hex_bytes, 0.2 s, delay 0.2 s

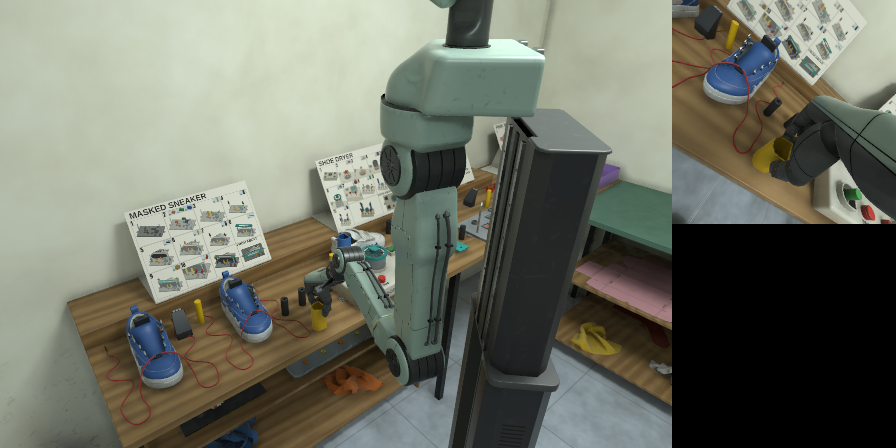R -60 871 1094, 2 100 3, -62 -1 78, 20, tips 20 29 148, 21 81 150, 8 54 76, -13 52 67. Base. Camera 952, -1 47 88, 100 1 0

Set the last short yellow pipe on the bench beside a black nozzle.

7FD8088177FE7EE7FFF65800800800800800800800800800800800800800800800
